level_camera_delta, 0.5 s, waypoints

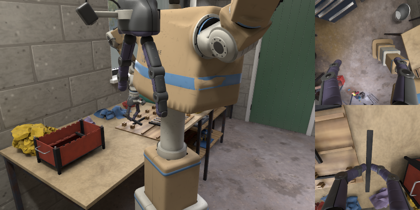R -144 541 1263, -10 100 1, -66 -6 -75, 4, tips 0 -8 144, 0 13 146. L -30 112 368, 0 100 0, -50 0 87, 126, tips 0 75 146, 0 -74 147. Base. Camera 672, 0 34 94, 100 -1 0

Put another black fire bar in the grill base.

R371456399492494502496t500533476i500450458 L500500500500500500500 B500500500
